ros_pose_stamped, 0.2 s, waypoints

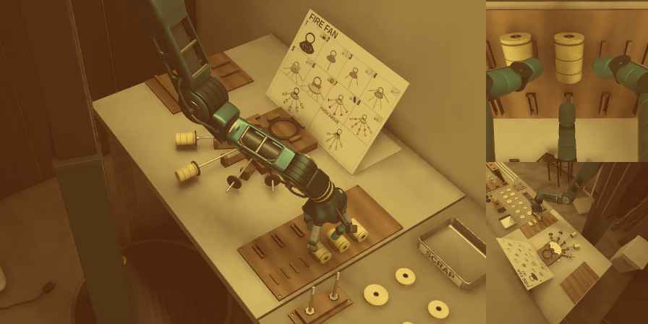R 411 -314 76, 0 0 -100, -98 20 0, 53, tips 0 -35 153, 31 18 153, -30 17 153. Base. Camera -49 -1200 1324, 20 67 -71, 96 -27 1
pose: {position: {x: 0.4106, y: -0.3141, z: 0.0765}, orientation: {x: 0.631, y: -0.776, z: 0.000, w: 0.001}}
gripper: {position: 0.0534}
thumb: {thumb_x: 0.0000, thumb_y: -0.0346, thumb_z: 0.1525}
index: {index_x: 0.0307, index_y: 0.0177, index_z: 0.1531}
middle: {middle_x: -0.0302, middle_y: 0.0174, middle_z: 0.1528}
base: {forward: 0.0000, left: 0.0000, turn_left: 0.000}

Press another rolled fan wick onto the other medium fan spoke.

pose: {position: {x: 0.4101, y: -0.3141, z: 0.0618}, orientation: {x: 0.631, y: -0.776, z: 0.000, w: 0.001}}
gripper: {position: 0.0535}
thumb: {thumb_x: 0.0000, thumb_y: -0.0344, thumb_z: 0.1525}
index: {index_x: 0.0298, index_y: 0.0176, index_z: 0.1530}
middle: {middle_x: -0.0298, middle_y: 0.0170, middle_z: 0.1528}
base: {forward: 0.0001, left: 0.0000, turn_left: 0.000}
